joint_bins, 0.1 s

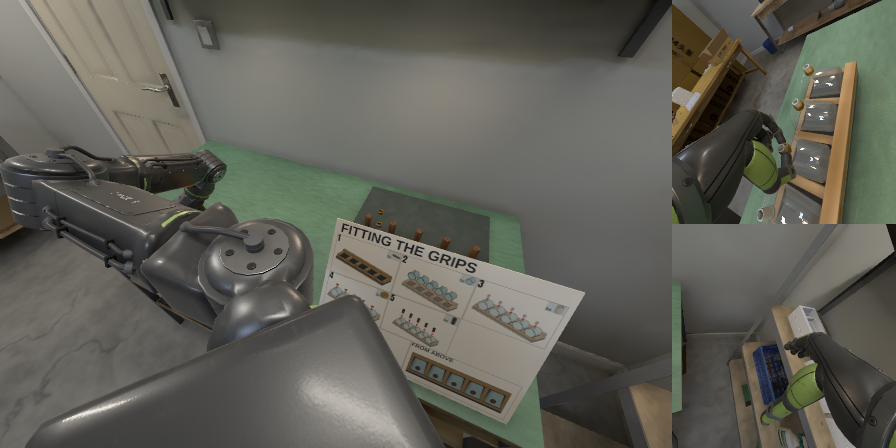R joints 123 40 -81 88 -93 97 -132, 505 -189 505, 0 0 -100, 100 0 0, 96, tips 15 -12 123, 21 106 124, 4 106 125, -13 107 122, -28 104 102. L joints 86 135 -114 86 64 -87 132, -128 697 87, -2 0 -100, 100 -10 -2, 6, tips 18 -32 107, 19 -60 108, 6 -45 63, -10 -43 56, -22 -42 51. Torso joints 446. Base. Head 66 46. Camera 52 75 616, 28 63 -72, 91 -41 0

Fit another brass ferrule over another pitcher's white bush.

128 128 128 128 128 128 128 255 128 128 128 128 128 128 128 128 128 128 128 128 128 128 128 129 128 127 127 128 129 128 0 128 128 128 128 128 128 128 128 128 128 128 128 128 128 128 128 128 128 128 128 128
